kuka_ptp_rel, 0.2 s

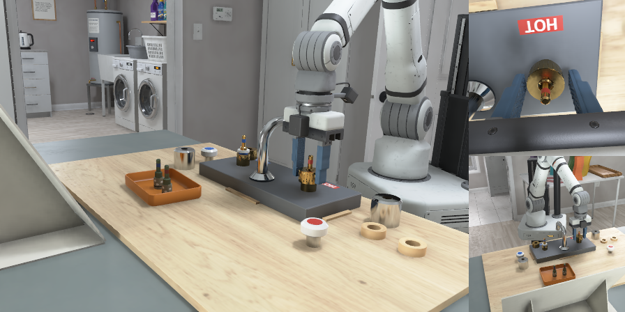R joints -38 21 106 0 54 -166, 450 302 876, -1 0 -100, -40 91 0, 49. Torso joints 359. Camera 765 1055 1117, -21 -94 -26, -98 21 3

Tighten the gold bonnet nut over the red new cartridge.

PTP_REL {A1 0.08, A2 -0.05, A3 0.10, A4 -0.03, A5 -0.05, A6 -0.30}
GRIP(8.6)
